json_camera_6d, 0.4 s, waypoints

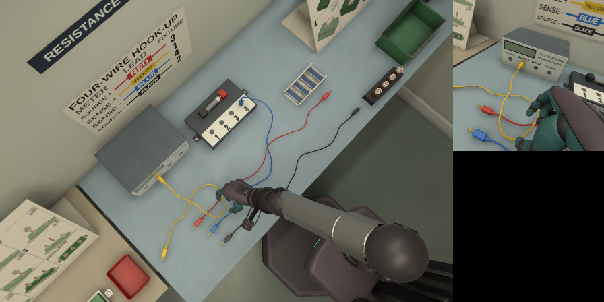R -3 174 1067, -29 49 82, -73 -67 14, 24, tips 15 20 124, 15 74 125, 6 43 74, -10 40 66, -21 39 60. Base. Camera 1160, 0 -22 -98
{"arm": {"position": [-0.003, 0.174, 1.067], "rotation": [-0.617, 0.560, -0.553, -0.731, -0.668, 0.138], "gripper": 0.024, "thumb": [0.015, 0.020, 0.124], "index": [0.015, 0.074, 0.125], "middle": [0.006, 0.043, 0.074], "ring": [-0.010, 0.040, 0.066], "little": [-0.021, 0.039, 0.060]}, "base": [0.000, 0.000, 0.000]}

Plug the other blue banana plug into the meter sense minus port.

{"arm": {"position": [-0.020, 0.235, 1.094], "rotation": [-0.555, 0.425, -0.716, -0.713, -0.686, 0.145], "gripper": 0.024, "thumb": [0.015, 0.020, 0.124], "index": [0.015, 0.074, 0.125], "middle": [0.006, 0.044, 0.074], "ring": [-0.010, 0.040, 0.066], "little": [-0.021, 0.039, 0.060]}, "base": [0.000, 0.000, 0.000]}
